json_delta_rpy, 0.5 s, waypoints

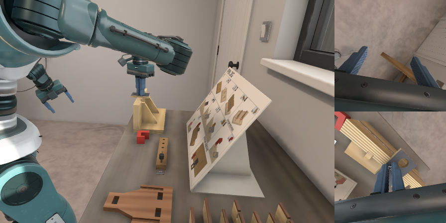R 464 -58 978, 0 -1 -100, -7 100 -1, 8. L 299 316 861, 49 9 -87, 83 -36 43, 88. Base. Camera -146 -682 1240, 73 57 -37, 63 -78 5

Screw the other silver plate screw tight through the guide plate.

{"right": {"position": {"x": -1.6, "y": 1.3, "z": -0.1}, "rotation": {"roll": 0.5, "pitch": -0.4, "yaw": -62.2}, "grip": 0.00}, "left": {"position": {"x": -0.3, "y": -0.1, "z": 0.1}}, "base": {"forward": 0.0, "left": 0.1, "turn_left": 0.0}}
